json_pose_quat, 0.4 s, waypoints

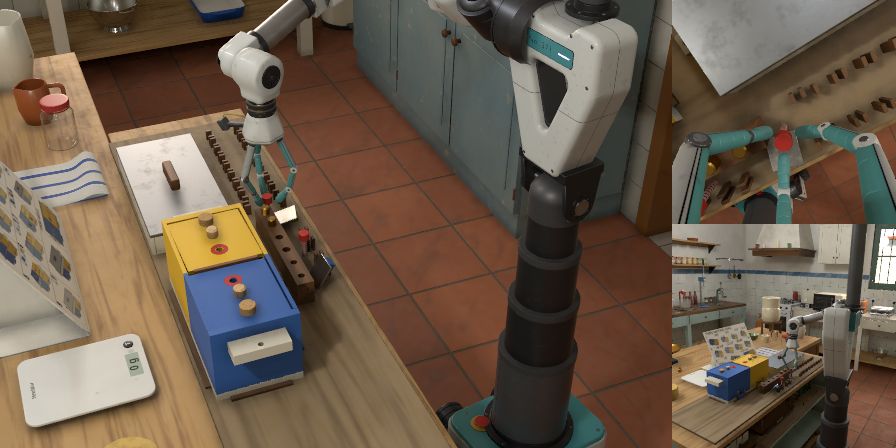R 389 -459 71, 0 0 -100, -93 -37 0, 32, tips 0 -22 200, 19 11 199, -20 11 200. Base. Camera 1084 1137 1212, -39 -72 -57, -87 48 -2
{"arm": {"position": [0.389, -0.459, 0.071], "rotation": [0.002, -0.828, 0.561, 0.000], "gripper": 0.032, "thumb": [0.000, -0.022, 0.200], "index": [0.019, 0.011, 0.199], "middle": [-0.020, 0.011, 0.200]}, "base": [0.000, 0.000, 0.000]}

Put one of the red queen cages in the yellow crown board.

{"arm": {"position": [0.390, -0.460, 0.067], "rotation": [0.003, -0.828, 0.561, -0.001], "gripper": 0.028, "thumb": [0.000, -0.018, 0.200], "index": [0.017, 0.010, 0.200], "middle": [-0.017, 0.009, 0.200]}}
